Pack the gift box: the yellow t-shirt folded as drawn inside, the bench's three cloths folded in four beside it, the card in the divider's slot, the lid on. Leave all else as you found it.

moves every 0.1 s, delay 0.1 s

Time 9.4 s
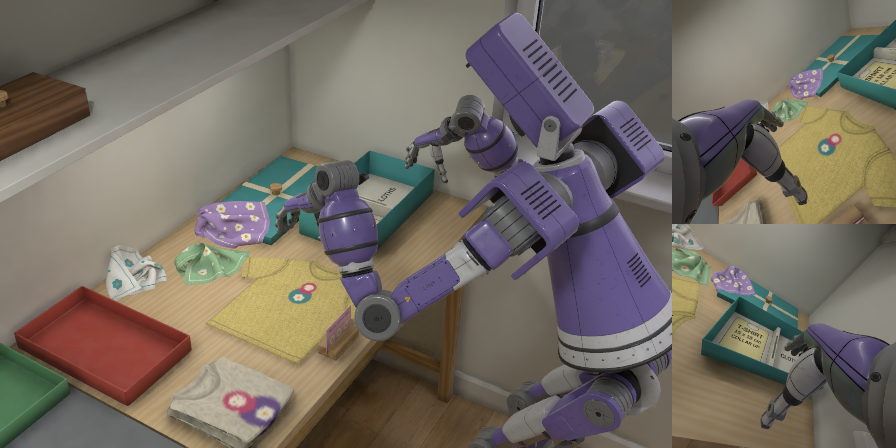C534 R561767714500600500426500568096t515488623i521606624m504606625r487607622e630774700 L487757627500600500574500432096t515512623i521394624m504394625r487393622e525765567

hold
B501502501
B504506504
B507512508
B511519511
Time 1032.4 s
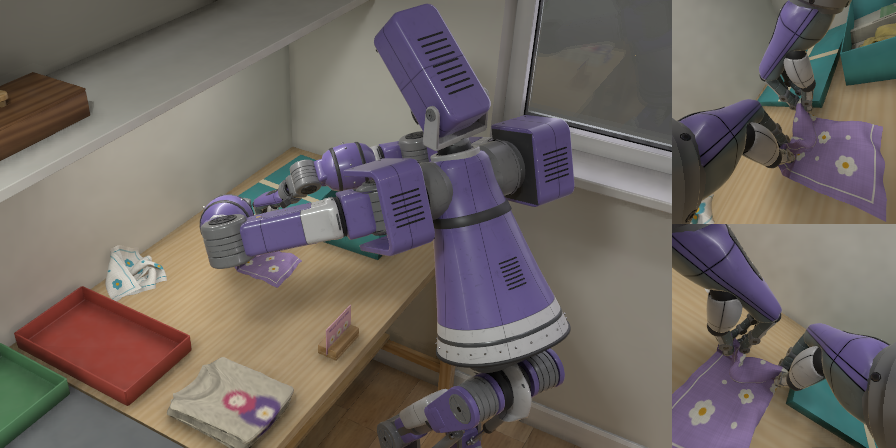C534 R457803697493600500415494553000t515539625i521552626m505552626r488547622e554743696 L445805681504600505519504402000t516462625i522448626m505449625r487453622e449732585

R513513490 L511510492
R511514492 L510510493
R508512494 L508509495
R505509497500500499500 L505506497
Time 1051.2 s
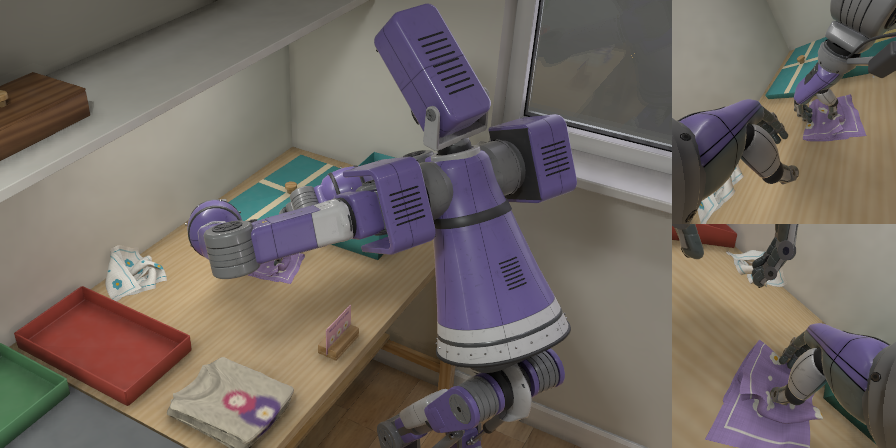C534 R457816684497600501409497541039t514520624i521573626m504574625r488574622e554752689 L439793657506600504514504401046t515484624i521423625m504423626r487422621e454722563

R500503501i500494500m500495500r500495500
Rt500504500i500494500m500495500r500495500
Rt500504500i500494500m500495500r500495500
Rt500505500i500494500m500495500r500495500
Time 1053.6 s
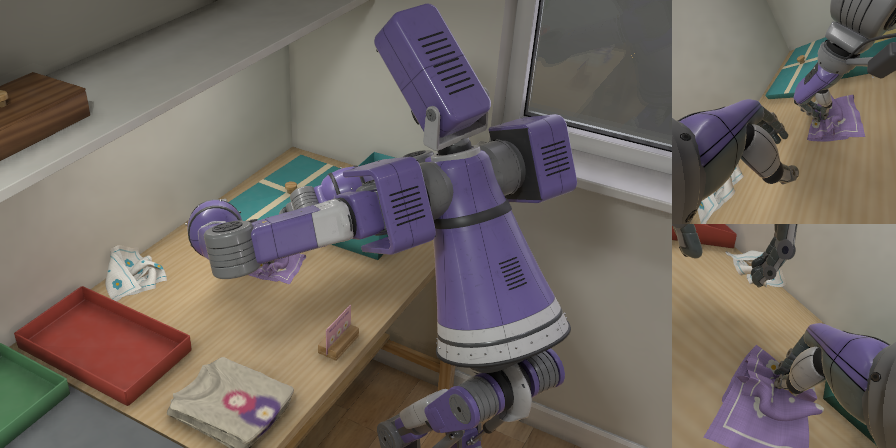C534 R457816684496600501409496541000t514536625i521549625m504550625r488547622e554752689 L439793657506600504514504401046t515484624i521423625m504423626r487422621e454722563

hold
hold
R499503501
hold
hold
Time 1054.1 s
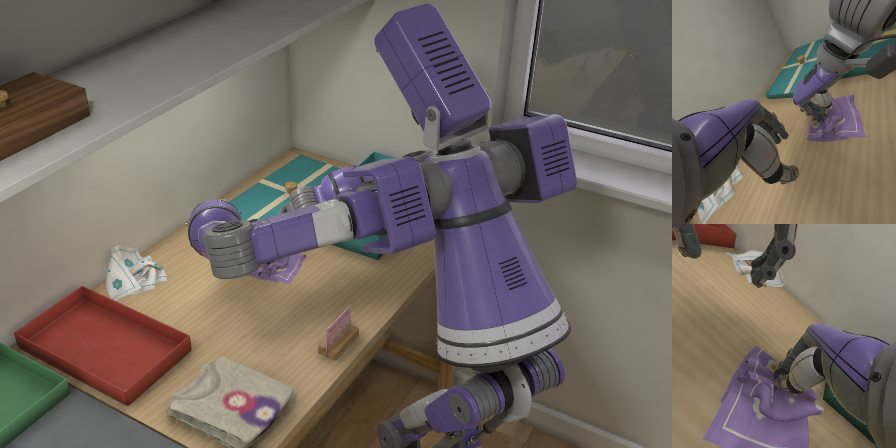C534 R457816684496600501409496541000t514536625i521549625m504550625r488547622e553752688 L439793657506600504514504401046t515484624i521423625m504423626r487422621e454722563

R499503501
hold
hold
R499503500
hold
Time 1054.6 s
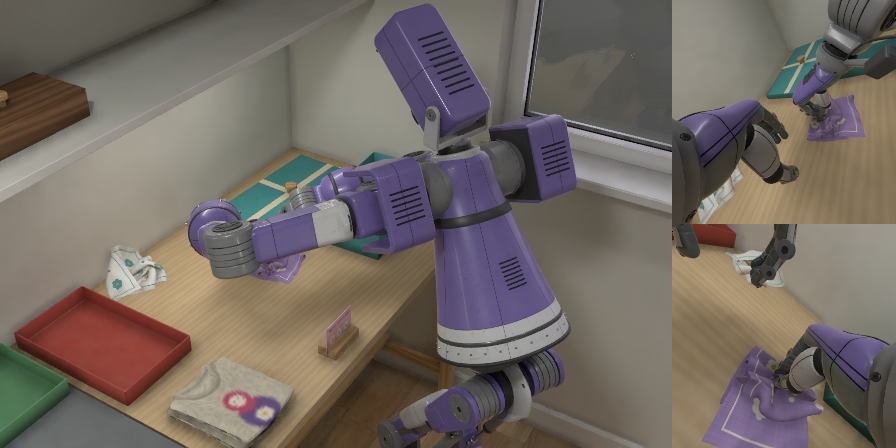C534 R456816684496600501409496541000t514536625i521549625m504550625r488547622e553752688 L439793657506600504514504401046t515484624i521423625m504423626r487422621e454722563

R499503501
hold
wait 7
R500501500
R500498500
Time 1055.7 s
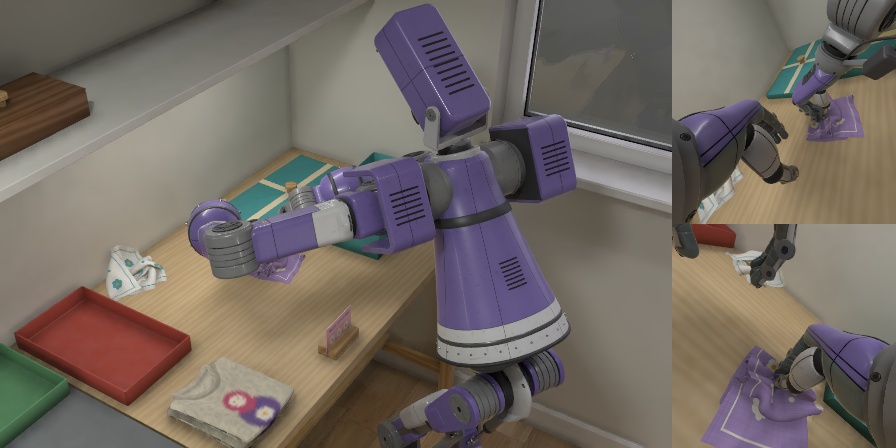C534 R456816684496600501409496541000t514536625i521549625m504550625r488547622e553752688 L439793657506600504514504401046t515484624i521423625m504423626r487422621e454722563

R501494500
R501489500
R501487500
R500488499
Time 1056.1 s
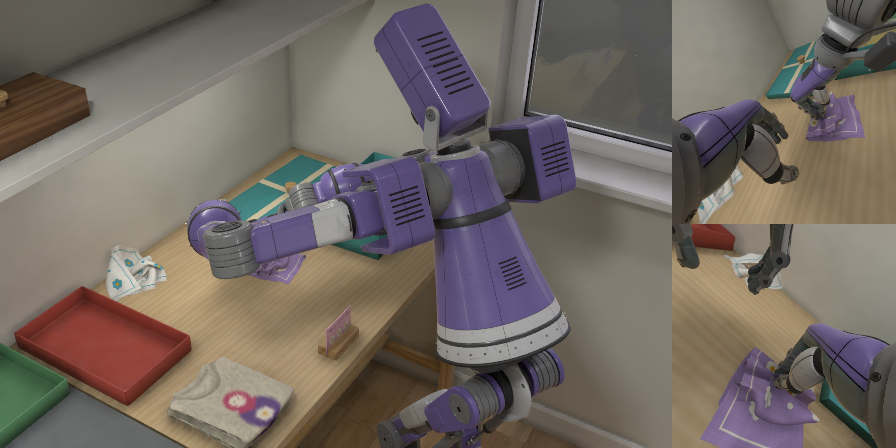C534 R456813684496600501409496541000t514536625i521549625m504550625r488547622e553751689 L439793657506600504514504401046t515484624i521423625m504423626r487422621e454722563

R500488499
R500488499
R501490500
R501494500
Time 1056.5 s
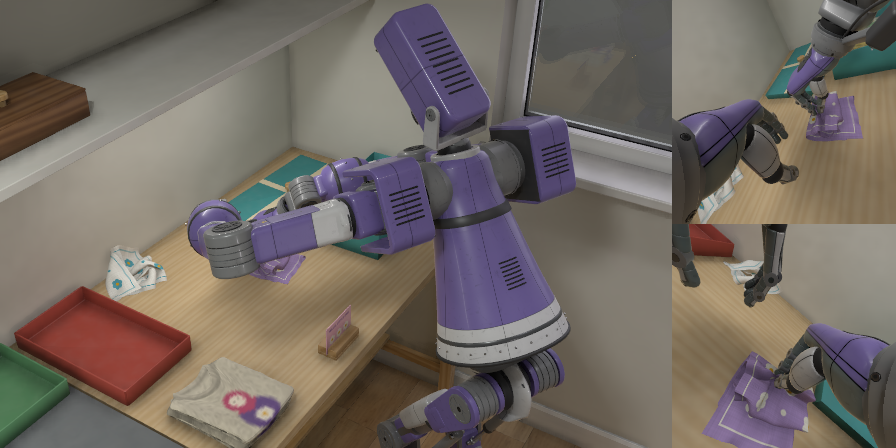C534 R456808684496600501409496541000t514536625i521549625m504550625r488547622e554749691 L439793657506600504514504401046t515484624i521423625m504423626r487422621e454722563

hold
hold
R500500501
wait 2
R500503500
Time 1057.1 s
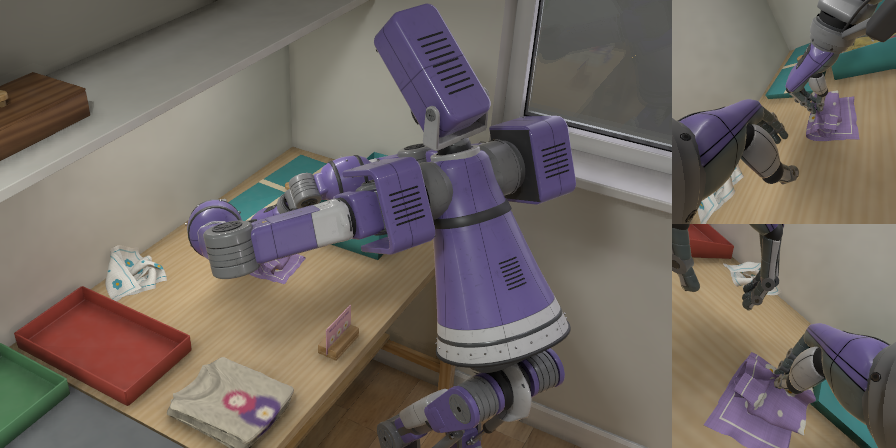C534 R457807684497600501409496541000t514536625i521549625m504550625r488547622e554749691 L439793657506600504514504401046t515484624i521423625m504423626r487422621e454722563

R499505500
R498509500
R498511501
R499512501
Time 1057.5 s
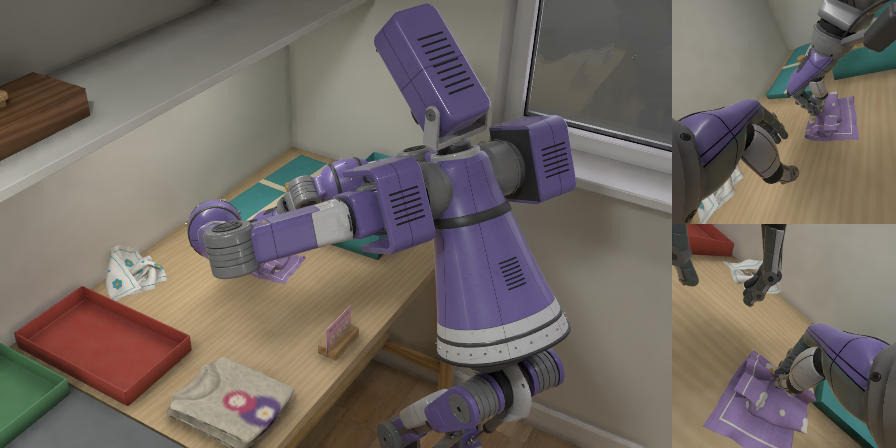C534 R456809684497600501409496541000t514536625i521549625m504550625r488547622e553750691 L439793657506600504514504401046t515484624i521423625m504423626r487422621e454722563

R499511500
R500512500
R500512500
R501509500e499501498
